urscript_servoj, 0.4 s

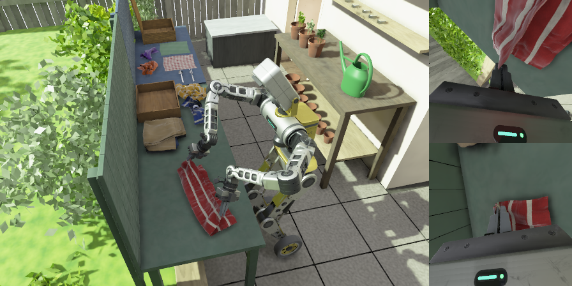R joints 112 13 -128 96 -109 70 -2, 543 -114 902, 53 -31 -79, -84 -10 -53, 2. L joints 109 48 -124 114 57 -81 -5, 493 297 902, 45 43 -78, -84 -10 -53, 2. Torso joints 365. Base. Camera 769 1112 2112, -22 -71 -66, -95 32 -3
servoj([1.9467, 0.2246, -2.2332, 1.6693, -1.9030, 1.2247, -0.0405]) # right
rq_move(251) # right
servoj([1.8995, 0.8321, -2.1633, 1.9837, 0.9911, -1.4162, -0.0823]) # left
rq_move(251) # left
set_torso([0.365])
set_base([0.000, 0.000, 0.0000])

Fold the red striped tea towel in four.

servoj([1.8766, 0.2564, -2.2232, 1.7837, -2.0754, 1.2866, 0.1231]) # right
rq_move(255) # right
servoj([1.8037, 0.8688, -2.1602, 2.0843, 0.8212, -1.4573, 0.0514]) # left
rq_move(255) # left
set_base([0.000, 0.000, -0.0003])
